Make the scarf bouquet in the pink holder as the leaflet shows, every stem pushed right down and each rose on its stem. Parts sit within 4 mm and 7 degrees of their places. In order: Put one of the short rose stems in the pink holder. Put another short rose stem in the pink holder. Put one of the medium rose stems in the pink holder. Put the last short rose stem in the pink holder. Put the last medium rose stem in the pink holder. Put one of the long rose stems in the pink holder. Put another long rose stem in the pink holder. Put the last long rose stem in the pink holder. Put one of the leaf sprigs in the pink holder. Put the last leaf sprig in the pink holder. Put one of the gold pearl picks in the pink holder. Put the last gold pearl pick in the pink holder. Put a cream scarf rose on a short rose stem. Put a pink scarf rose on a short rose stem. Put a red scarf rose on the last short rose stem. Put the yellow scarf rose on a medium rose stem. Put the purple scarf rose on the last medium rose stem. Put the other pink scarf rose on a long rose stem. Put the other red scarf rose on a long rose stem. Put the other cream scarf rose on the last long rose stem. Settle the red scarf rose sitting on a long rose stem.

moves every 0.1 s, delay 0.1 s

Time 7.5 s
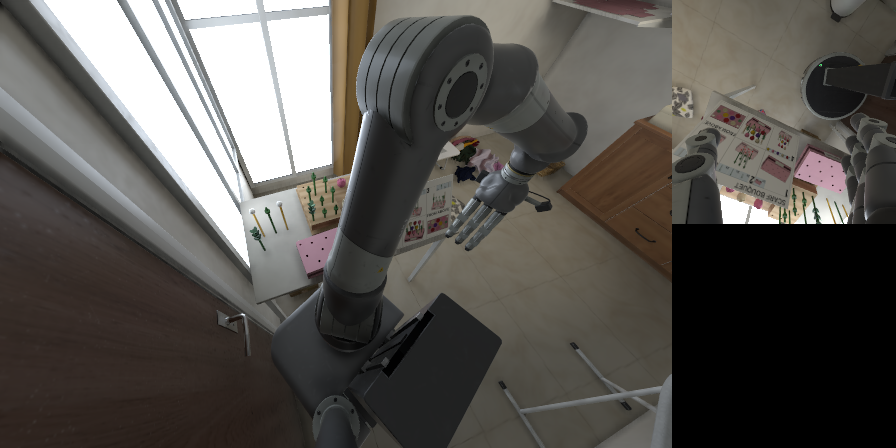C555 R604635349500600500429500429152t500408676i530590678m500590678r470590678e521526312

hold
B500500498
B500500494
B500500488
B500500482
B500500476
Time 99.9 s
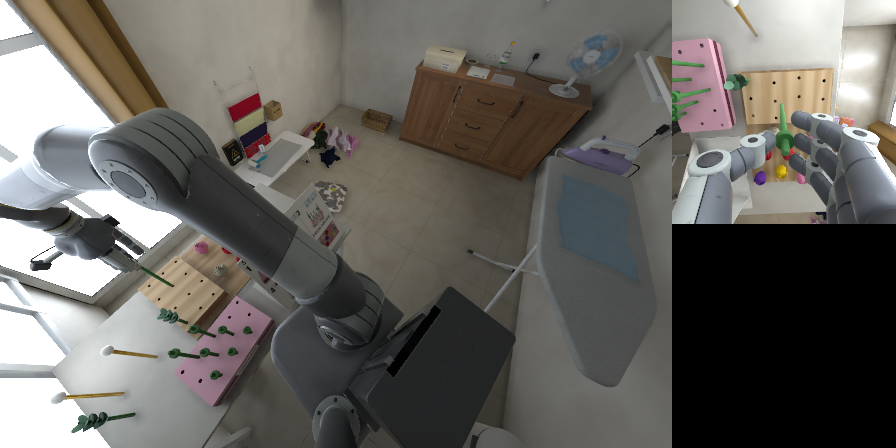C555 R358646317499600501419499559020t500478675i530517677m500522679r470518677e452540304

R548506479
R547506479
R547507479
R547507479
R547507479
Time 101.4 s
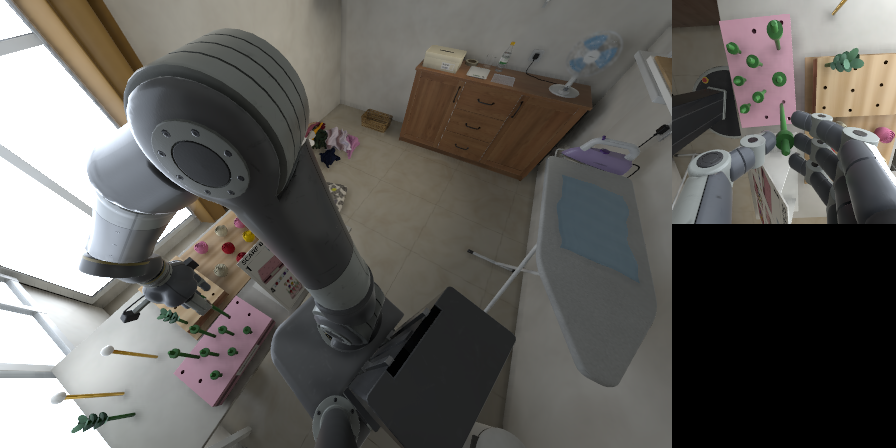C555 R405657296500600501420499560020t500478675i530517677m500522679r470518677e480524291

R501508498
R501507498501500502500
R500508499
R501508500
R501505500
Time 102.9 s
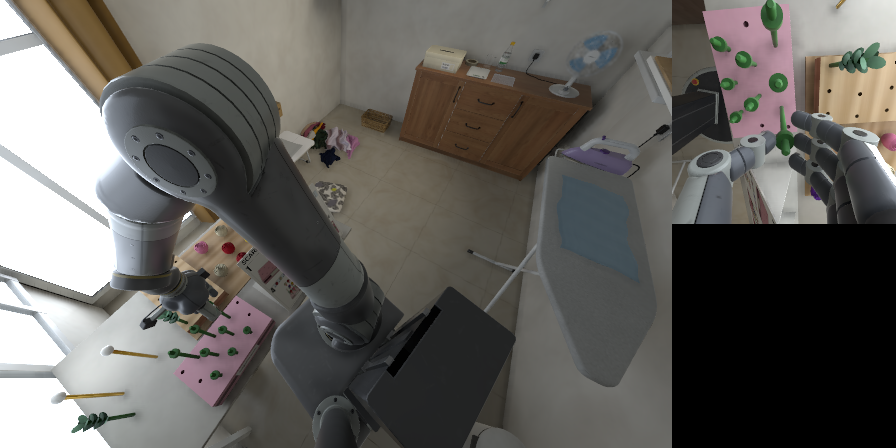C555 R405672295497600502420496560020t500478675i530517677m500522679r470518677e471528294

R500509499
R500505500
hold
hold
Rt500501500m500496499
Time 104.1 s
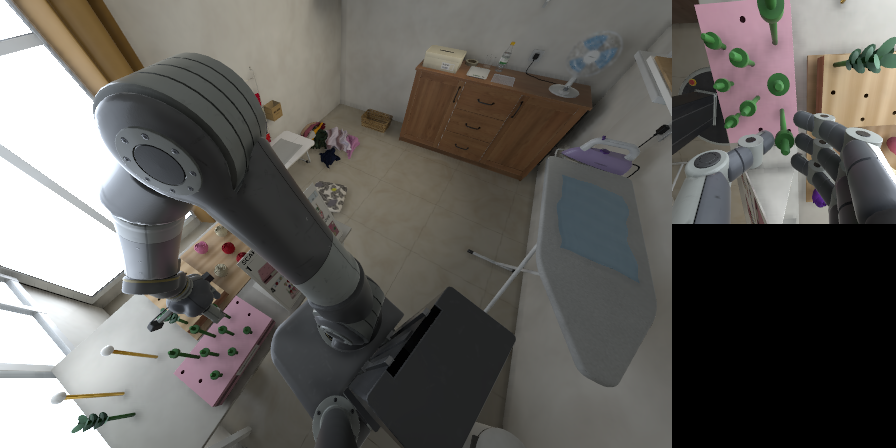C555 R405676295496600502420496560029t500474676i530521677m500526679r470522677e469529296

Ri500513501r500512500
hold
Rt500497500
hold
hold
R500499500
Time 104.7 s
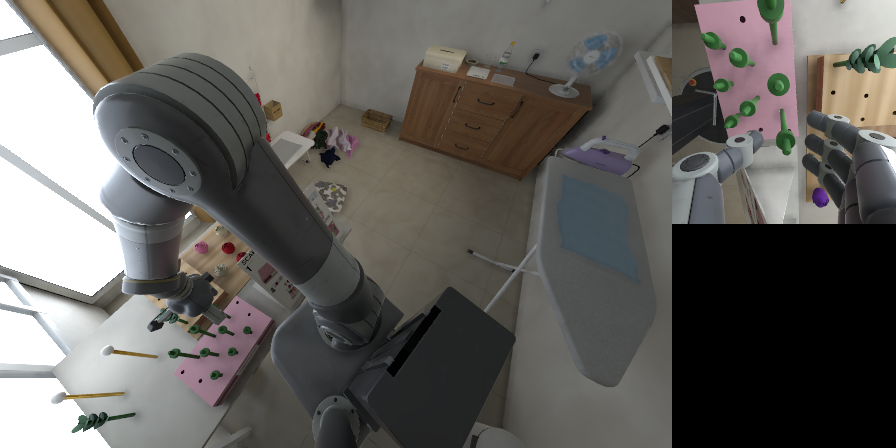C555 R405676295496600502420496560052t500462676i530536678m500537678r470536678e469529296

R500498500
R500493500
R500486500
R496474500
R489465499500501500500
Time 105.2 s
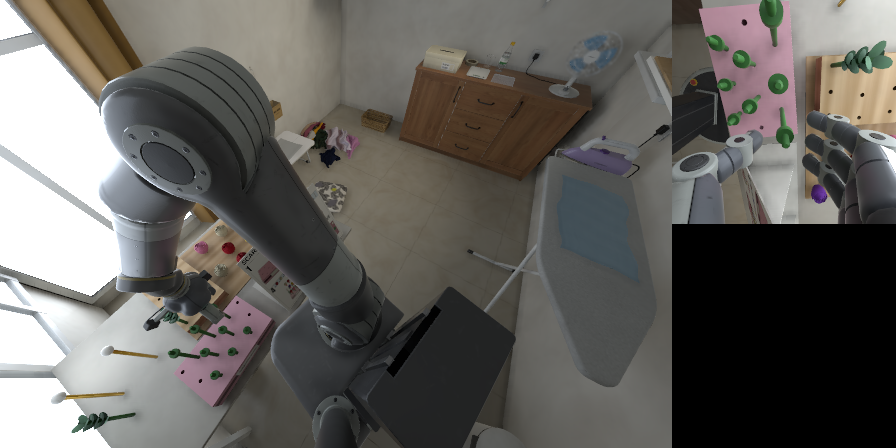C555 R405669295496600502420496560052t500462676i530536678m500537678r470536678e474527294

R475468498500503499500
R461478496499505498500
R451495496499507498500
R448509496499507499500
R450517496499507499500
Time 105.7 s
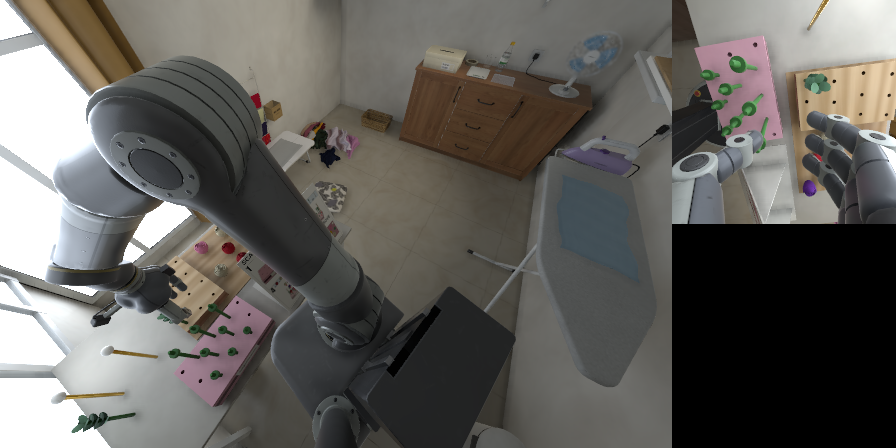C555 R384661293499600501426498568052t500462676i530536678m500537678r470536678e463532296

R454520496499506499500
R465523497500504500500
R478524498500502501500
R490519499
R497512500
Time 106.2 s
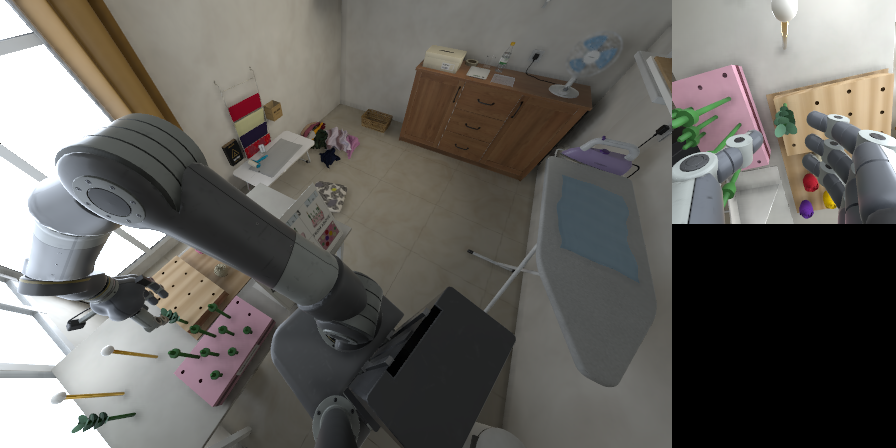C555 R367672291501600500431500572052t500462676i530536678m500537678r470536678e446544298

hold
R501501500
hold
hold
R499509500500501500500t500504500i500496500m500496500r500496500
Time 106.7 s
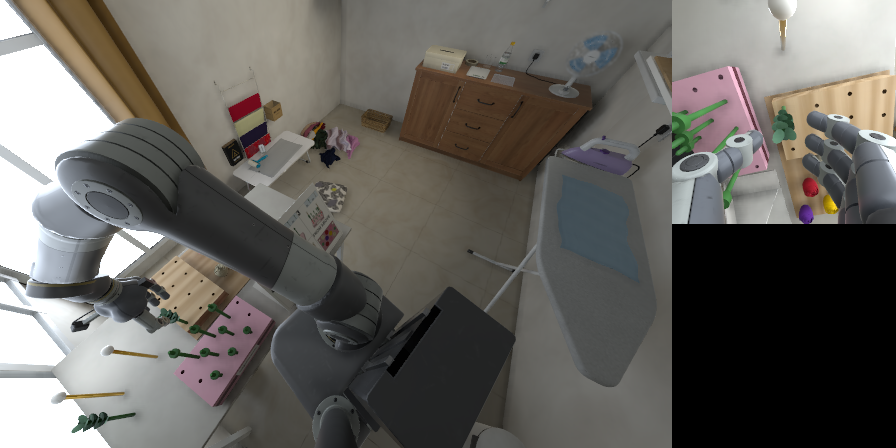C555 R367674291500600500431500572052t500462676i530536678m500537678r470536678e445544298

R499517500t500512500i500488500m500488500r500489500
R499517500i500488500r500489500
R500512500t500501500i500499500m500499500r500500501
R501506499t500504499i500498499m500498500r500498500
Rt500506498i500497499m500497499r500497499
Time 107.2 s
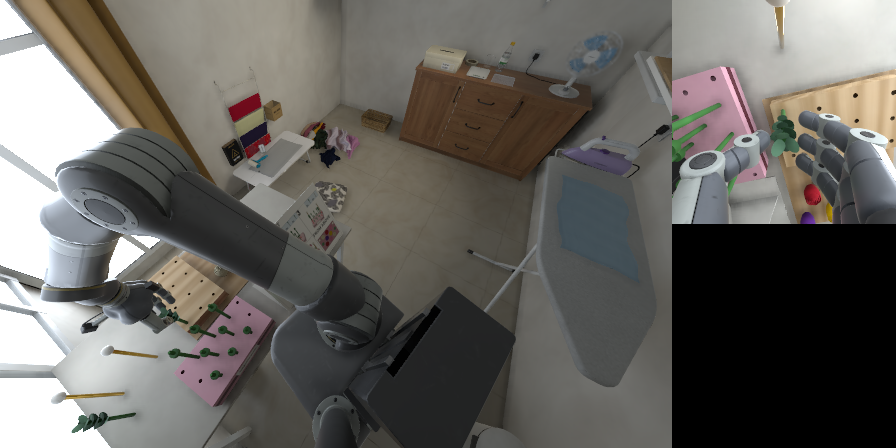C555 R367681291500600500432500573036t500470676i530528678m500529678r470529678e441547298

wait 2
Rm500496499
hold
R500499500t500503500
R500493500t500502500
R500486501
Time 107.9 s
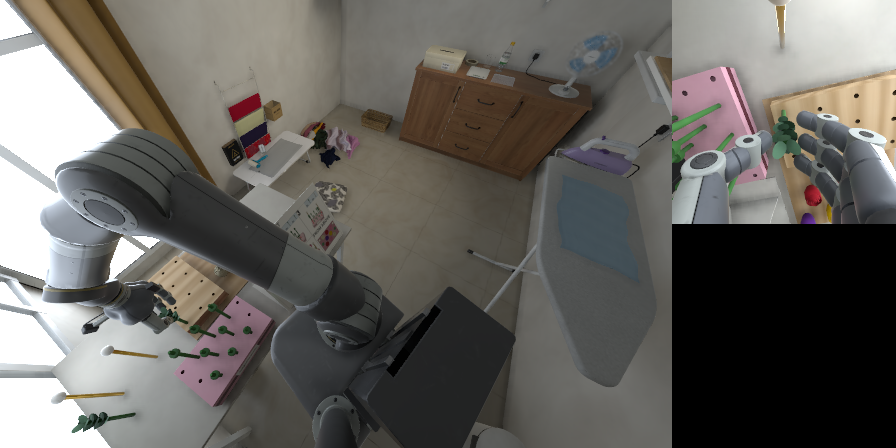C555 R367681291500600500432500573031t500473675i530523677m500528678r470525677e442547298

R500476501
R500467500
R500459500
R501454500
R505452501
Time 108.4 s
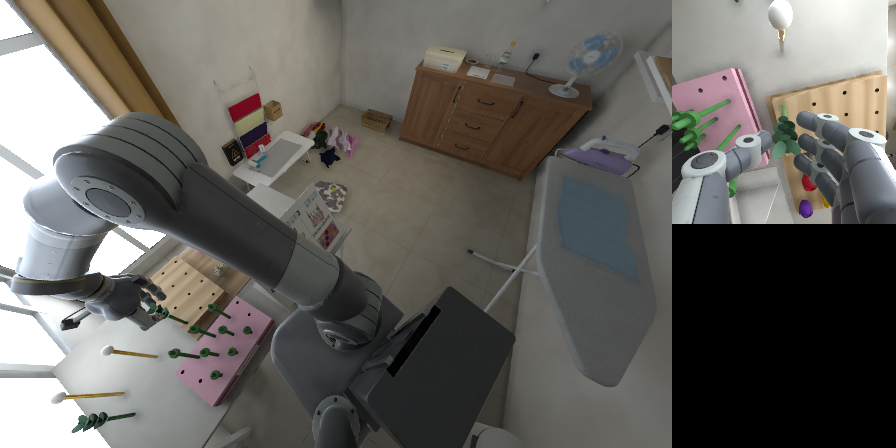C555 R367663291499600500432499573032t500473675i530523677m500528678r470525677e451539296

R510451502
R517453502500501499500
R524456503500503499500
R531460504500504499500
R537465505500504499500
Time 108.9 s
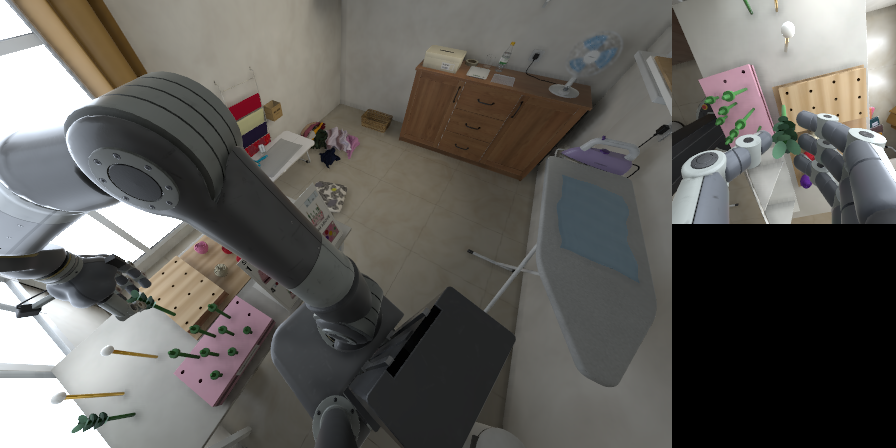C555 R376638293499600500434499575032t500473675i530523677m500528678r470525677e470528292

R541470505500504499500
R543474506500504499500
R546479506499505499500
R548484507500505499500
R550491507500504499500
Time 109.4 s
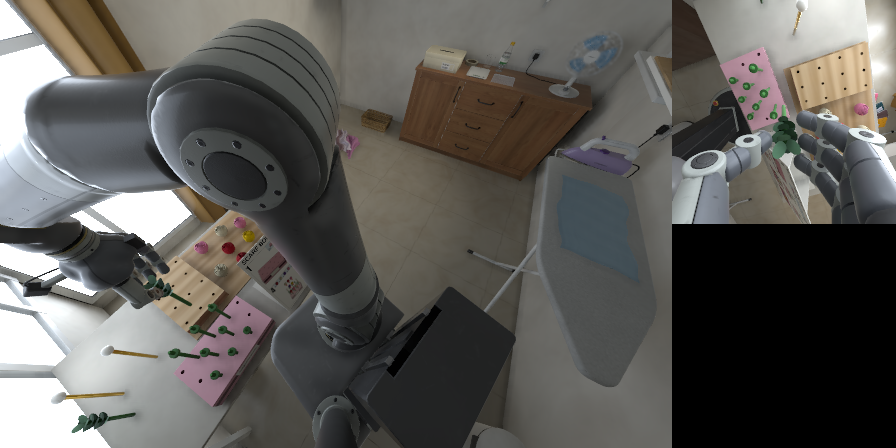C555 R399623296498600500440499580032t500473675i530523677m500528678r470525677e495521284

R549500507500503499500
R542516506500503498500
R533532505
R520544503500501499500
R509549501
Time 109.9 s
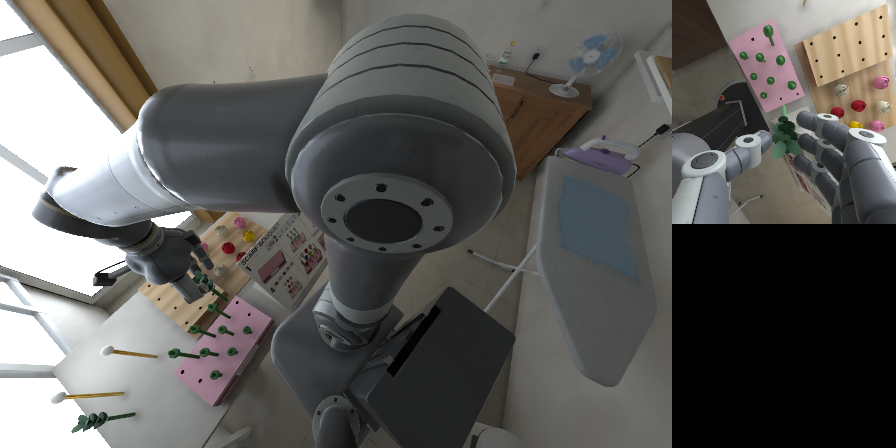C555 R421631299499600500444499583032t500473675i530523677m500528678r470525677e508520278

R503550500
R500549500
R500542500
R501533500
R501522500
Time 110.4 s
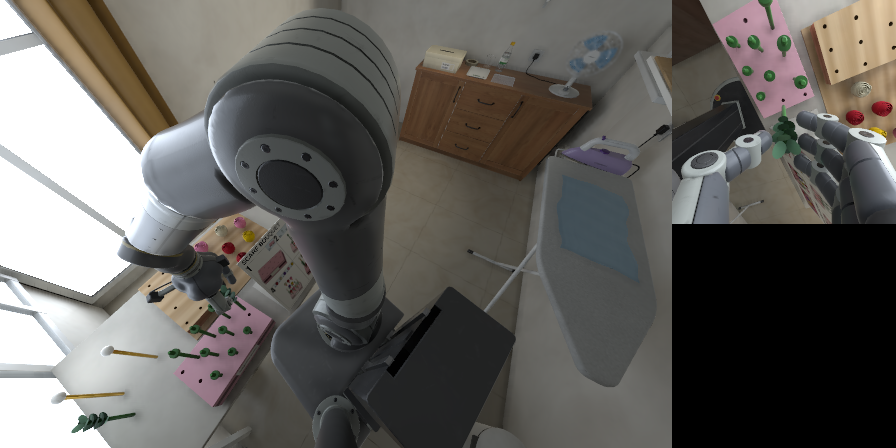C555 R423657299500600500445500583032t500473675i530523677m500528678r470525677e493521286

R500511500
R500504500
hold
hold
R500500500
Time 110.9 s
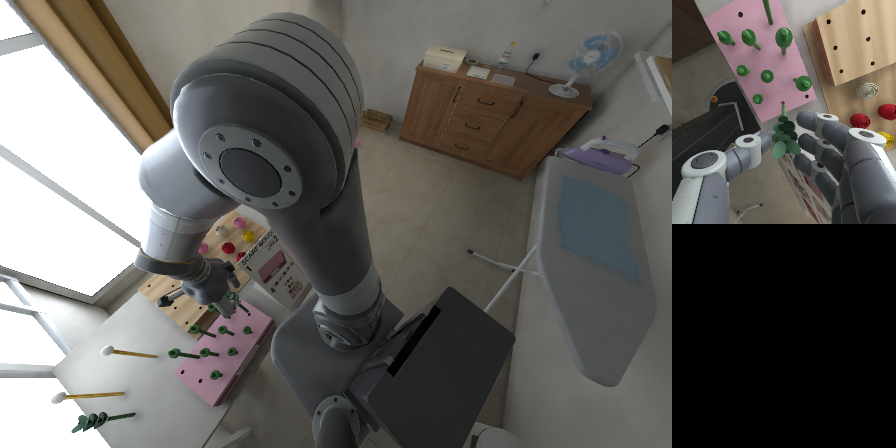C555 R423661299499600500445499583032t500473675i530523677m500528678r470525677e491521287

R500501499
R500505498
R500509497
R500509497
R500508497501500501500
R500508498
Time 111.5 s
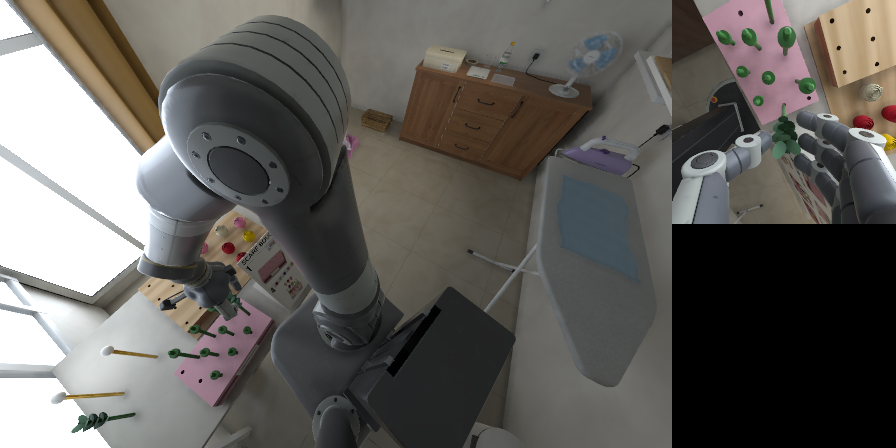C555 R423665298499600501445499583032t500473675i530523677m500528678r470525677e488522288

R500507499
R500504501
hold
hold
hold
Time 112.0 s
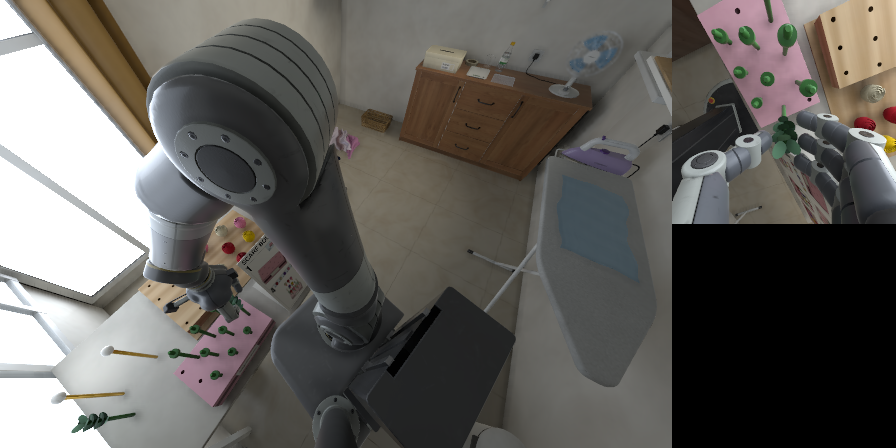C555 R423667298499600501445498583032t500473675i530523677m500528678r470525677e486522288

R499504500
R499509500
R500515500
R501519500
R500520500
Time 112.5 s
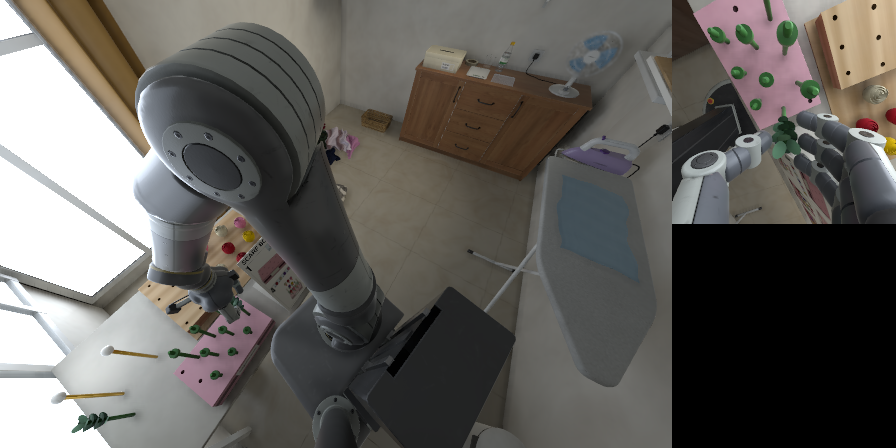C555 R422672298499600501445498583032t500473675i530523677m500528678r470525677e481524291

R500519500
R500514500
R500509500
R500505500
hold
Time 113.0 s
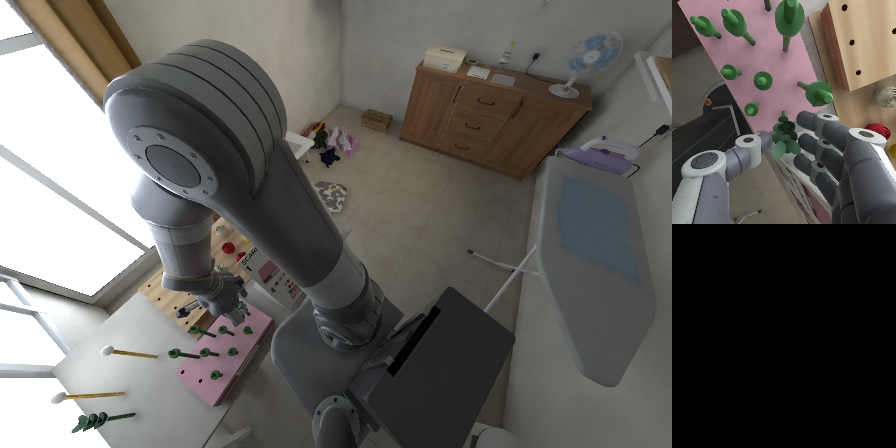C555 R422680298499600501445498583031t500473675i530523677m500528678r470525677e474527293

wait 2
Rt500501500m500498500
Rm500499500
Rt500499500i500501500m500501500r500501500
Rt500498500i500503500m500503500r500503500
Rt500496500i500504500m500504500r500504500
Rt500495500i500505500m500505500r500505500
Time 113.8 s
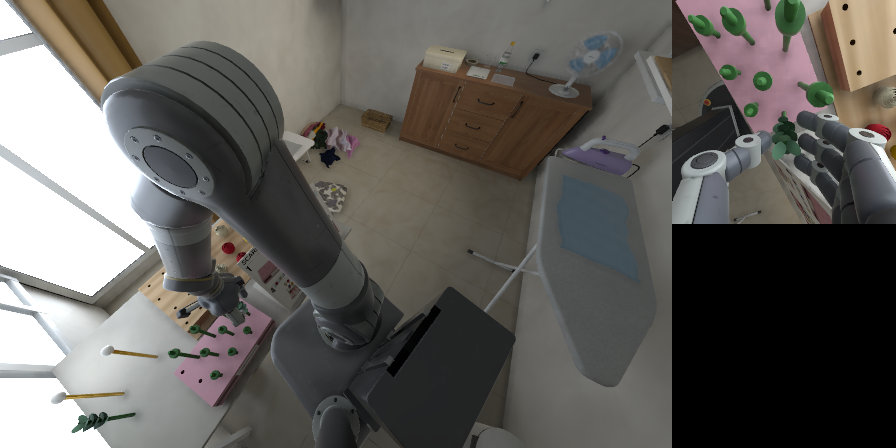C555 R422681298499600501445498583034t500472675i530525677m500529678r470526677e474527293

Rt500491500i500510500m500507500r500508500
Rt500492500r500508501
Ri500507501
hold
R500499500t500498500
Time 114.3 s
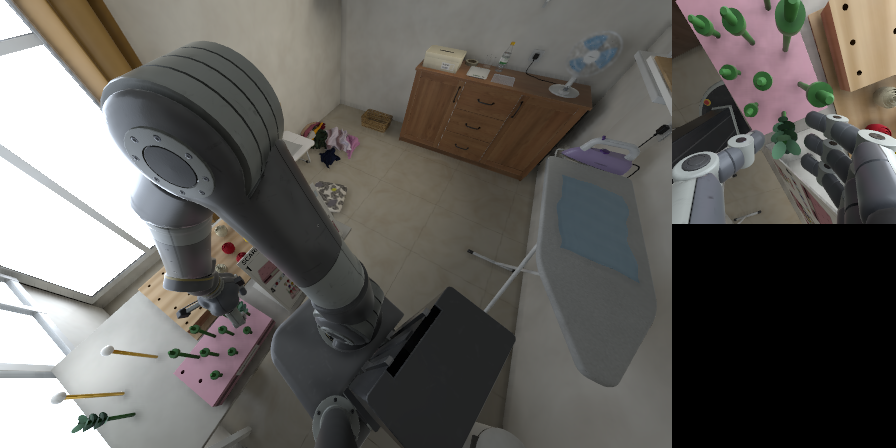C555 R422681298499600501445498583050t500463676i530535678m500536678r470535678e474527293

Ri500501500
R500498500
R500493500
R500485500
R500472499
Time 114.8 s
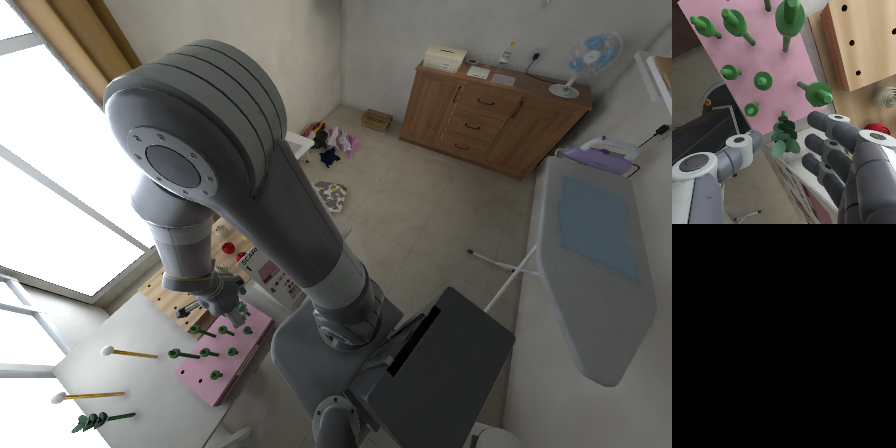C555 R423678297499600501445498583052t500462676i530537678m500537678r470536678e478525292

R498461498
R492458493500495499500
R485460487500490499500
R476469480499486499500
R471479475499483499500
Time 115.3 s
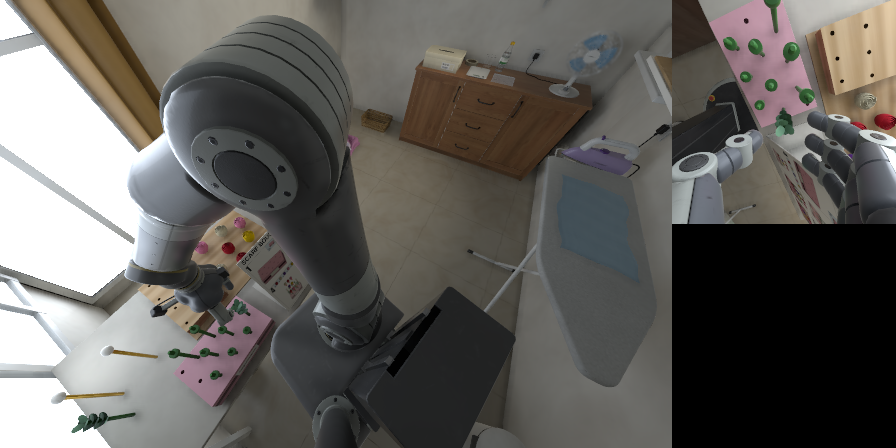C555 R417658293498600501437498577052t500461676i530537678m500537678r470536678e491521286

R468489473500482499500
R467495472500482500500
R467500471499481500500
R468504471499481500500
R468507471500482500500
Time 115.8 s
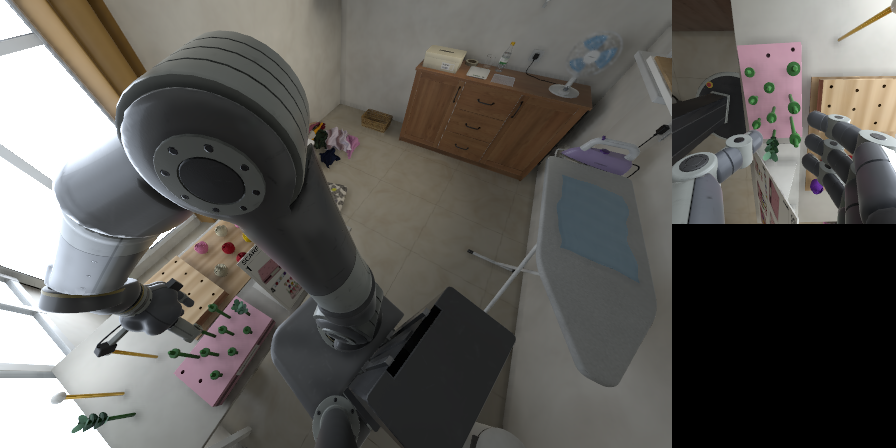C555 R400654278499600500414499550052t500461676i530537678m500537678r470536678e476525288

R467508472500482500500
R468508471499482500500
R468509472499482501500
R468509472500482501500e467518502
R468508471500482501500
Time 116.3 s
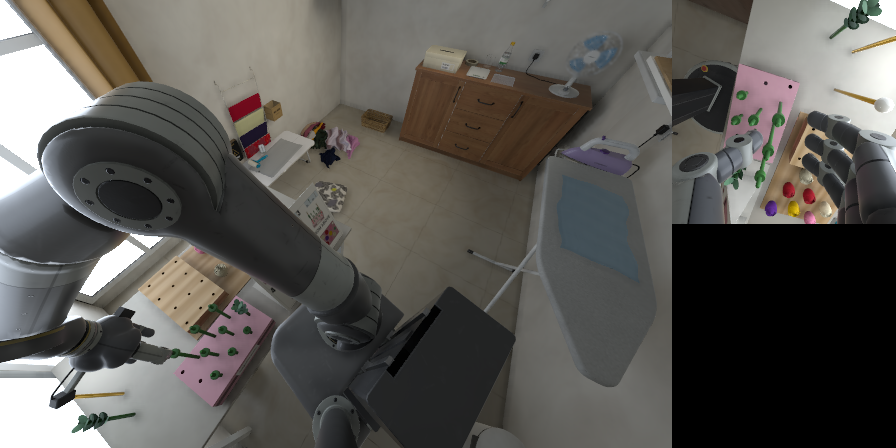C555 R382658262500600500402500517052t500461676i530537678m500537678r470536678e457534288

R468508472499482501500
R468509472499482501500
R468509472500482500500
R468509472500482500500
R468510471500482501500
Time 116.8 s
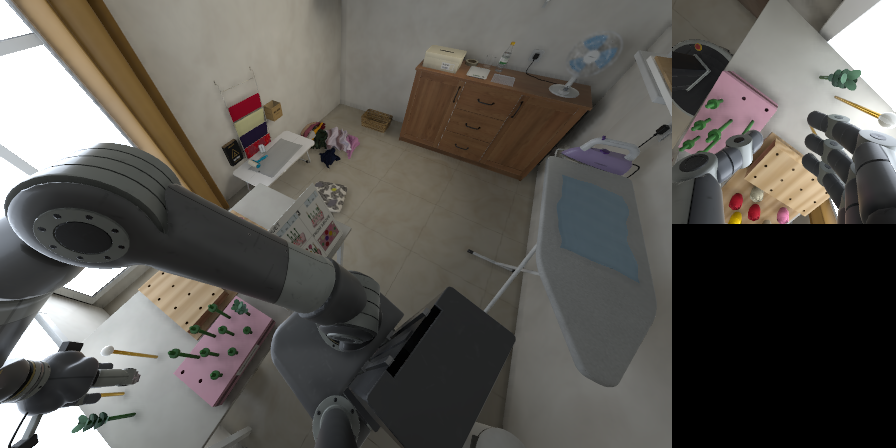C555 R364663246501600500402501482052t500461676i530537678m500537678r470536678e439548284

R469510472500482501500
R469511472500482501500
R469513473499483501500
R475517478499487501500
R482519485500491501500
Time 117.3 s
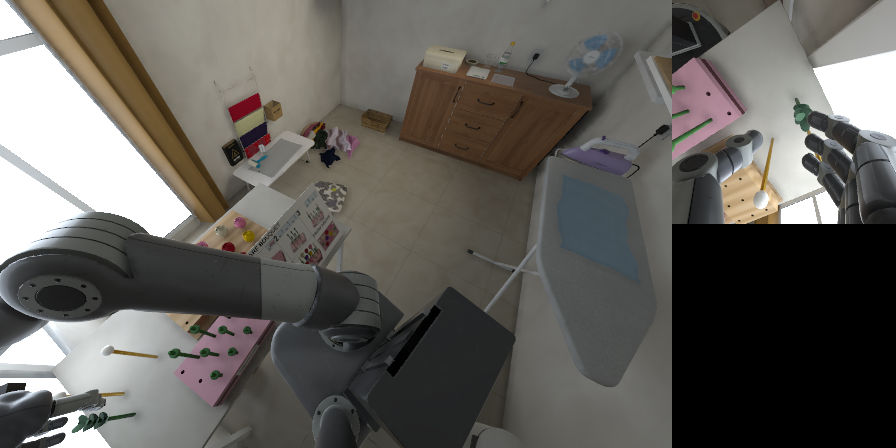C555 R347670230501600500413501451052t500461676i530537678m500537678r470536678e425566275

R491516492500495501500
R498511498
R500505501
hold
hold
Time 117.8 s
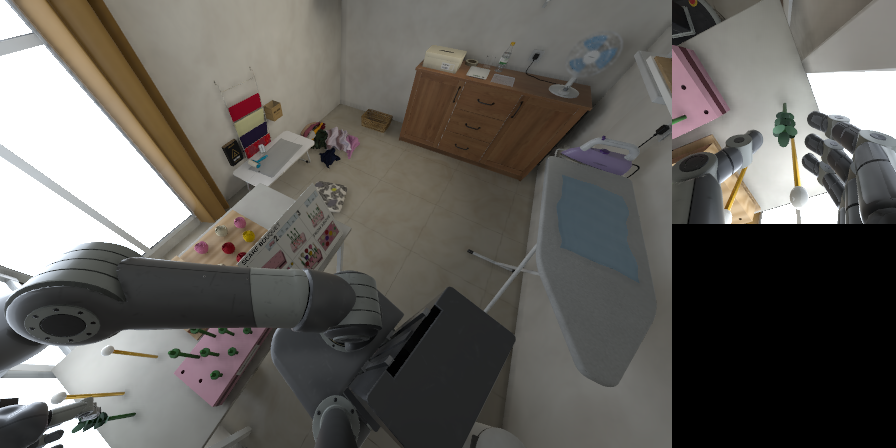C555 R343676227501600500416500445052t500461676i530537678m500537678r470536678e422570273

R500507500t500504500i500496500m500496500r500496500
R500515500t500512500i500488500m500488500r500488500
R500516500i500488500m500488500r500488500
R500512500t500501500i500499500m500499500r500499500
R500506500t500504499i500498499m500498499r500498499
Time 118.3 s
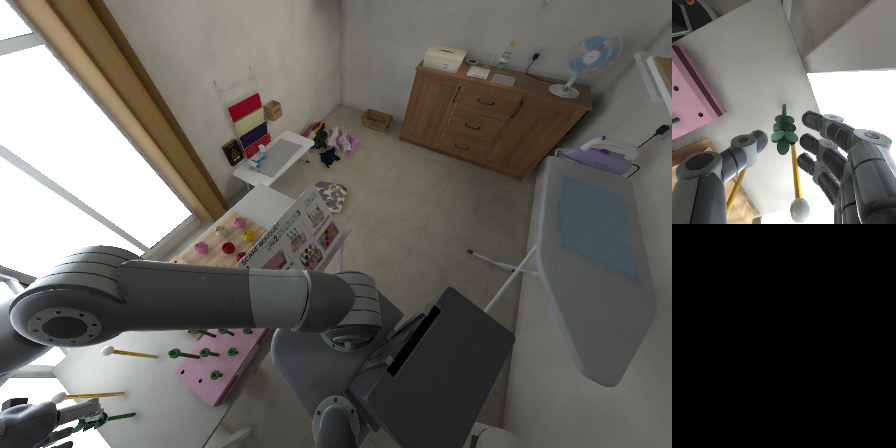C555 R343682227501600500416500445033t500470676i530527678m500527678r470526678e421573273

Rt500505499i500498499m500497499r500498499
Rt500507498i500495499m500495499r500496499
Rt500505499r500497500
hold
Rm500495499
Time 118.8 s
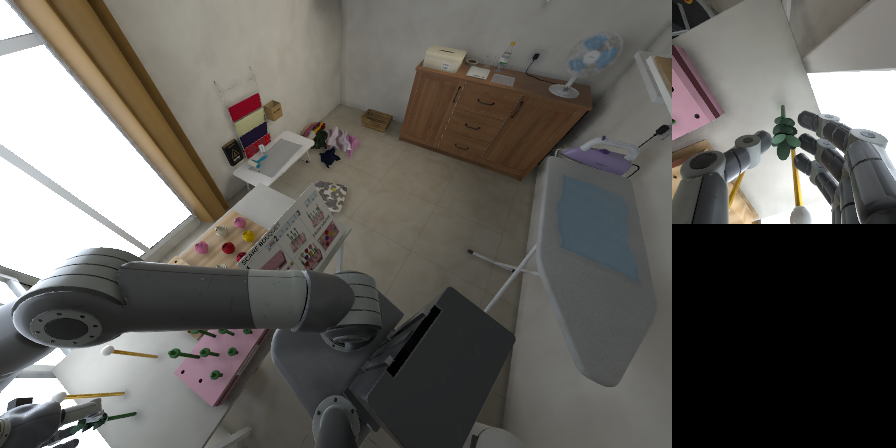C555 R343683227500600500416500445032t500473675i530524677m500528678r470524677e421573273

R500498500
R500493500t500502500
R501485501
R506472503
R513463506500501500500m500496499
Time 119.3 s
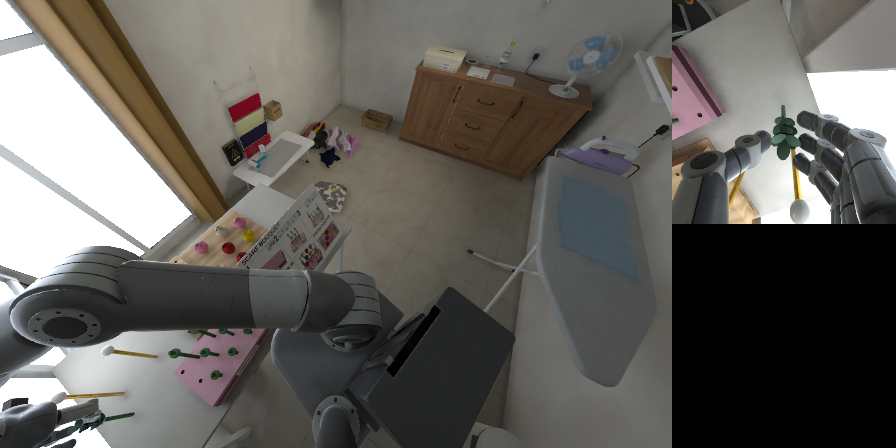C555 R344678227500600500416500445032t500472675i530524677m500527678r470523677e423569274

R526465511500502500500
R538472515500504499500
R544480519500505499500
R548486521500505499500e533464520
R549490521500505499500
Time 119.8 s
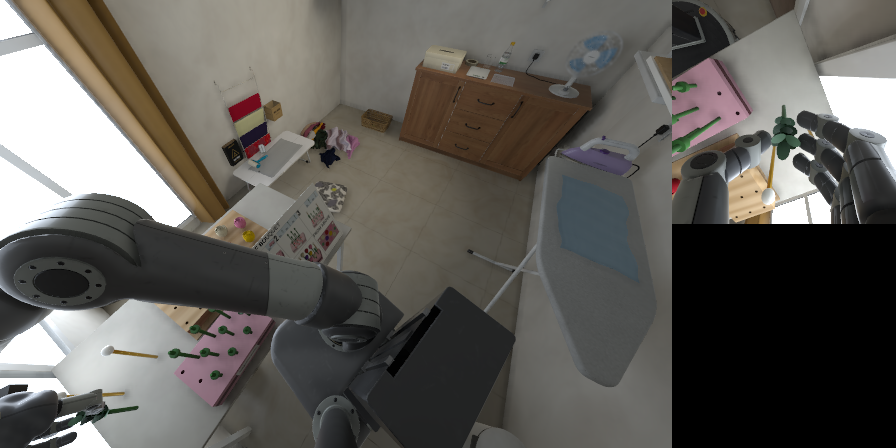C555 R361663235500600500413499451032t500472675i530524677m500527678r470523677e439548283

R549491521500505499500
R549492521500505499500
R548493521500505499500
R542498518500504498500
R533503514
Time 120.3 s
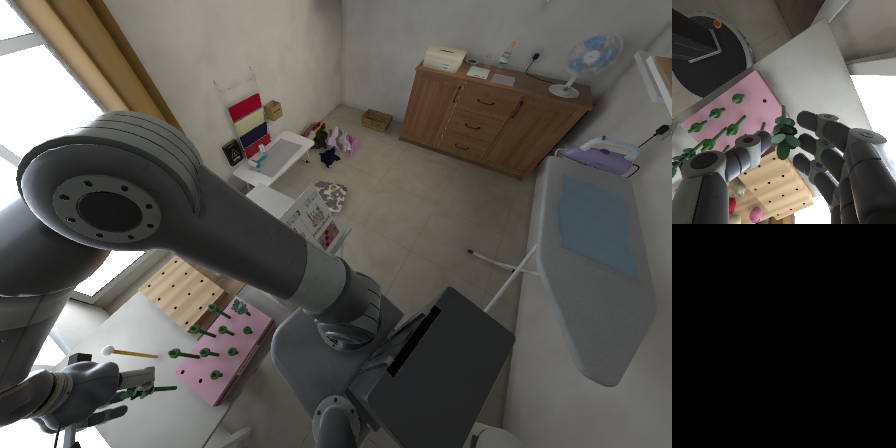C555 R388658247499600499409499459032t500472675i530524677m500527678r470523677e460532288

R519507508501501499500
R507507503
R501505500500500499500
hold
hold
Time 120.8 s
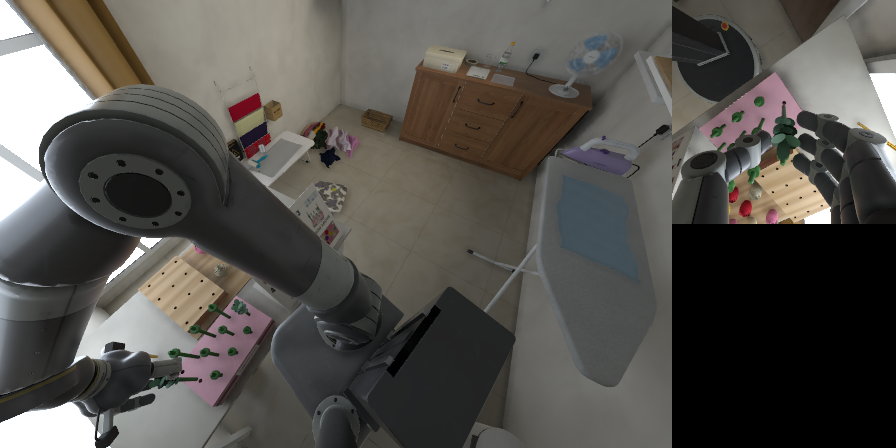C555 R395661250500600500408500460032t500472675i530524677m500527678r470523677e463531288

hold
R501504499
R502508498500500501500
R502509498
R502508499499500501500
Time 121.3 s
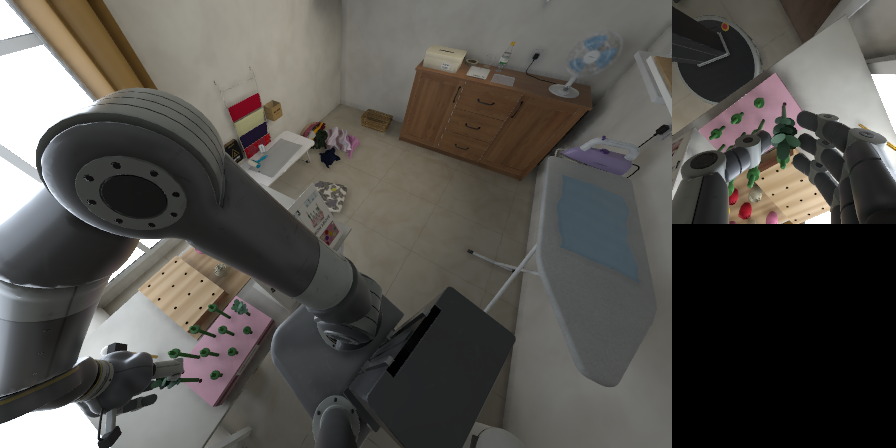C555 R396664249500600500408500460032t500472675i530524677m500527678r470523677e461532288

R501508500
R500507500
hold
R501501500
hold
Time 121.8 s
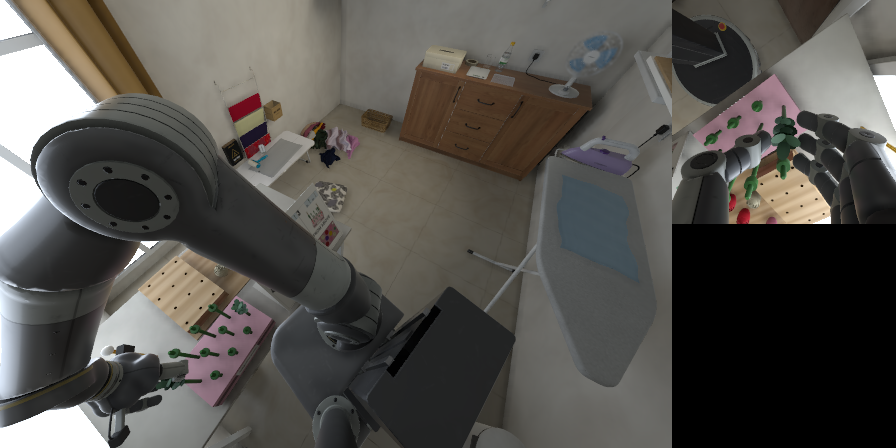C555 R396667249499600499408499460032t500472675i530524677m500527678r470523677e460532288

R500500500
hold
R499504500
R499509501
R499515500
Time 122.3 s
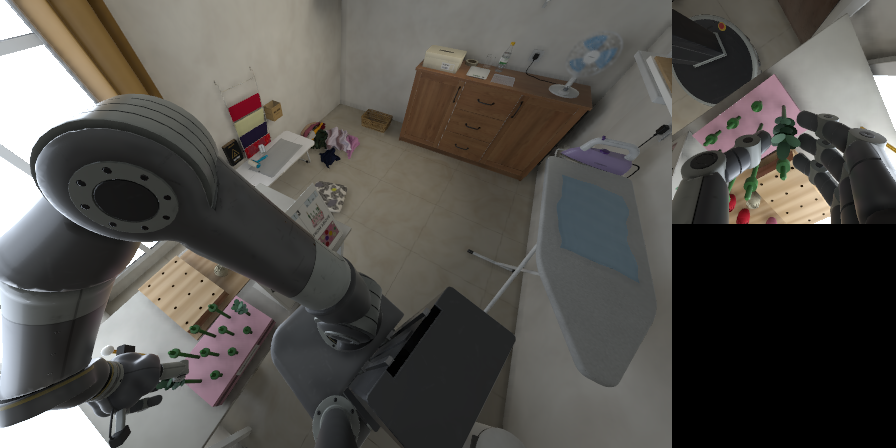C555 R396668249499600499408499460032t500472675i530524677m500527678r470523677e458533288

R500519500
R500520500
R500518500
R501515500
R501510500
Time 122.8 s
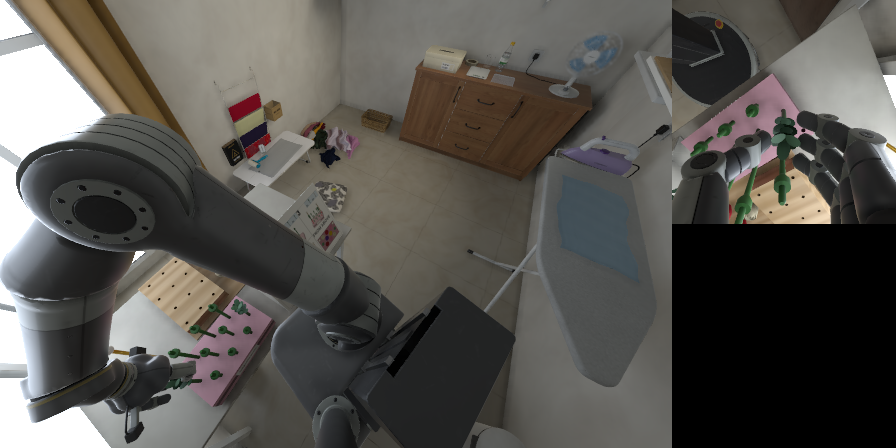C555 R395678249499600499408499460032t500472675i530524677m500527678r470523677e452538287

R500505500
R500501500
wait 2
Rt500501500m500498500
Rt500501500m500499500
R500500500t500498500i500502500m500502500r500502500
Rt500497500i500503500m500503500r500503500
Rt500495500i500505500m500504500r500505500
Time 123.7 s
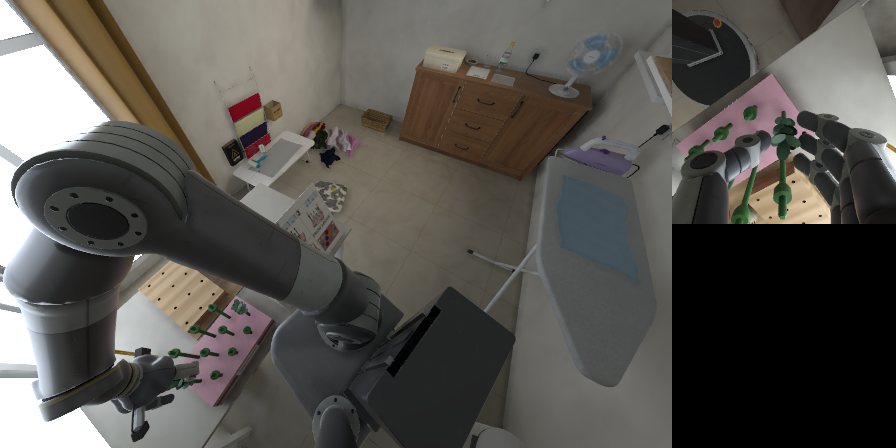C555 R395680249499600499408499460035t500471676i530525677m500529678r470525677e451538287

Rt500493500i500508500m500506500r500509500
Rm500504500
Ri500506501
Rt500498500
Rr500502501
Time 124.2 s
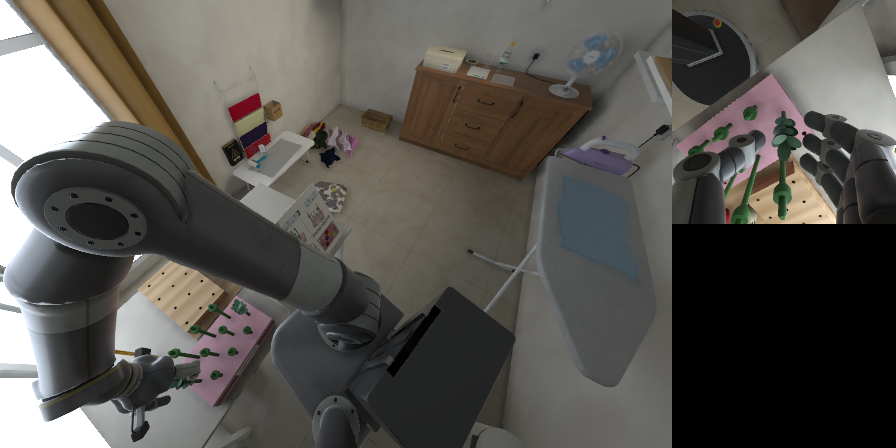C555 R395680249499600499408499460046t500464676i530534678m500534678r470533678e451538287

Rt500499500
R500499500
R500496500
R500491500
R500481500
